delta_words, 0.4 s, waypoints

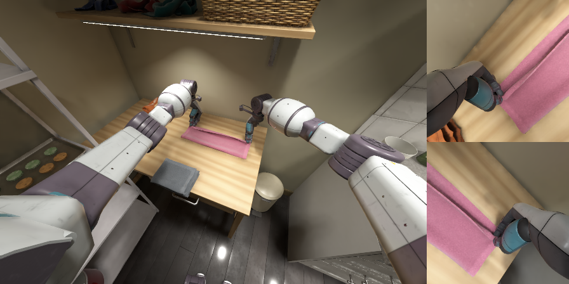R 217 652 600, -12 80 -58, 16 60 79, 0, tips 23 52 150, 29 71 154, 6 66 152. L -148 650 754, -35 81 -47, -48 -58 -66, 0, tips 22 -52 151, 31 -68 154, 6 -67 153. Base. Head 12 48. Camera 1507, 0 74 67, 100 0 0

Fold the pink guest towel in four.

R right 1 away 4 tipaway 0t502519492i500483493m500497499 L right 2 down 1 away 3t502479491i499516493m500505498 B500500500
